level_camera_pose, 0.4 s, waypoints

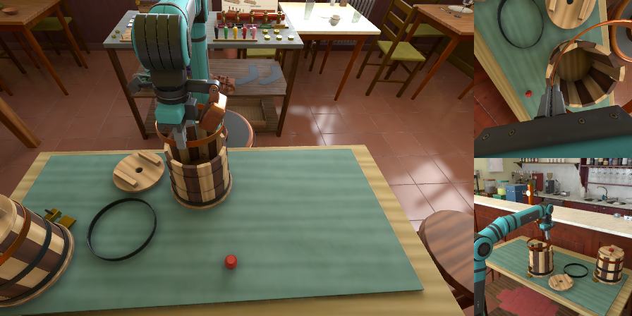R -123 390 374, -1 100 -10, 5 10 99, 1. Base. Camera 661, 2 76 64, 100 -3 0
R469597343499600490505510599001 B500500500

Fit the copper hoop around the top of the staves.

R473601343499599489507511599000
